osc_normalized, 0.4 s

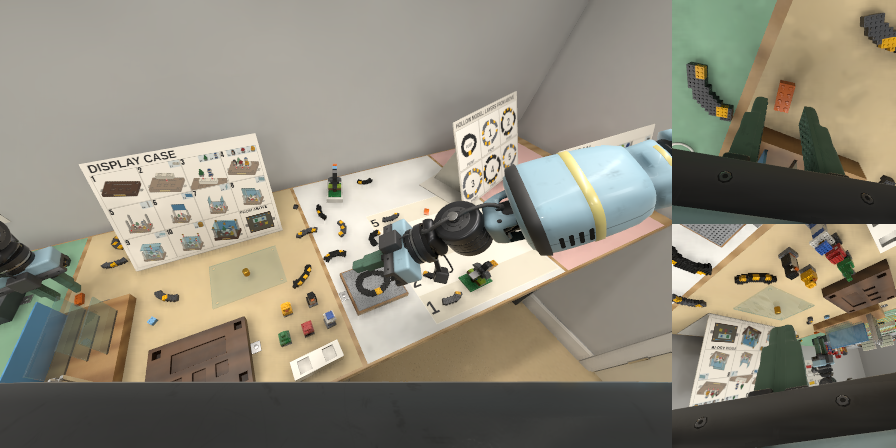R 411 -50 167, 9 73 -67, -99 12 0, 0. L 413 665 50, -1 0 -100, 55 -83 -1, 30. Base. Head 0 48. Camera 146 0 593, 67 0 -74, 0 -100 0

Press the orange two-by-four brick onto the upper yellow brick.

[0.000, 0.000, 0.000, 0.000, 0.000, 0.000, 0.99, -0.003, -0.004, -0.206, 0.000, 0.000, 0.000, 0.45, 0.000, 0.000, 0.000, 0.000, 0.000]
